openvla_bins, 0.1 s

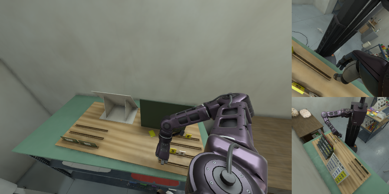R 98 320 520, 4 71 70, -24 69 -68, 17, tips 13 24 104, 20 54 106, 5 54 106, -8 33 55, -18 33 50. Base. Camera 685, 0 -78 -63

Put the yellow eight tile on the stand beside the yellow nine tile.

129 129 129 128 128 128 54 128 128 128 128 128 128 128 128 128 128 128 128 128 128 128 128 128 128
